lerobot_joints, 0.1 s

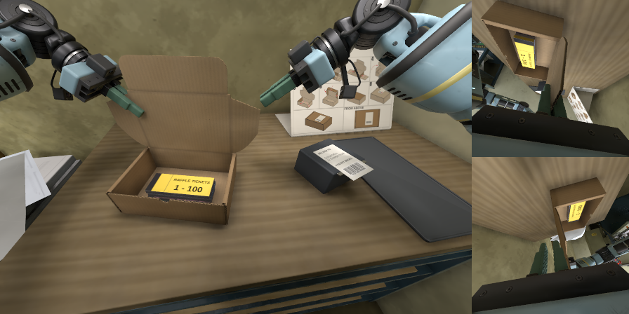R joints 129 33 -66 79 -63 76 -33, 605 -76 213, 8 75 -65, -99 13 2, 12. L joints 139 41 -87 62 -43 91 -69, 612 217 185, -9 -70 -71, 99 -14 1, 3. Torso joints 282. Base. Head -1 40. Camera 237 -2 353, 77 -1 -64, -2 -100 0
{"right_j1.pos": 129.2, "right_j2.pos": 33.3, "right_j3.pos": -66.1, "right_j4.pos": 79.3, "right_j5.pos": -62.9, "right_j6.pos": 75.5, "right_j7.pos": -32.6, "right_grip.pos": 11, "left_j1.pos": 138.8, "left_j2.pos": 40.8, "left_j3.pos": -86.5, "left_j4.pos": 62.2, "left_j5.pos": -43.1, "left_j6.pos": 91.3, "left_j7.pos": -68.8, "left_grip.pos": 2, "t1.pos": 282.4, "forward.pos": 0.0, "left.pos": 0.0, "turn_left.pos": 0.0, "pan.pos": -1.0, "tilt.pos": 39.8}

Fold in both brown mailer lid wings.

{"right_j1.pos": 127.2, "right_j2.pos": 31.7, "right_j3.pos": -67.1, "right_j4.pos": 80.9, "right_j5.pos": -65.1, "right_j6.pos": 72.0, "right_j7.pos": -31.7, "right_grip.pos": 11, "left_j1.pos": 138.8, "left_j2.pos": 40.8, "left_j3.pos": -86.5, "left_j4.pos": 62.2, "left_j5.pos": -43.1, "left_j6.pos": 91.3, "left_j7.pos": -68.9, "left_grip.pos": 0, "t1.pos": 282.4, "forward.pos": 0.0, "left.pos": -0.1, "turn_left.pos": 0.0, "pan.pos": -1.0, "tilt.pos": 39.7}
